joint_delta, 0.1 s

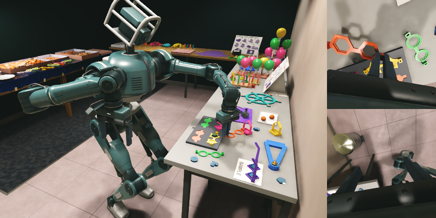R joints 111 82 -92 116 -79 105 110, 356 -386 920, 0 0 -100, -97 -25 0, 100. L joints 86 25 -90 75 86 -87 30, 548 122 781, 1 0 -100, -35 -94 0, 9. Torso joints 249. Base. Camera 916 -796 1349, -58 70 -42, 77 64 1

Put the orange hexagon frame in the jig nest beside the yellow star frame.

R501499501500501501500500 L515530492560515492309491 B500500500
